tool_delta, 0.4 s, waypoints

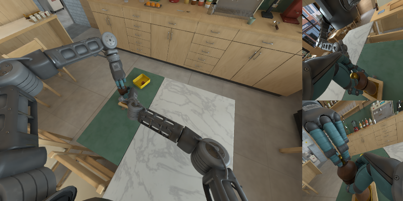R -181 546 390, -74 53 42, 49 0 87, 46, tips 15 16 124, 21 77 125, 4 76 125, -12 72 121. L -182 467 390, 1 100 1, -39 0 92, 17, tips 15 -30 124, 24 -63 125, 5 -61 124, -10 -43 56. Base. Head 25 59. Camera 677, 0 86 51, 100 0 0

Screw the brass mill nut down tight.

R500500499500500500485t501518497i500491499m500495499r500498499 L501500500500501607485t500489497i498508498m501505498r500499500 B500500500
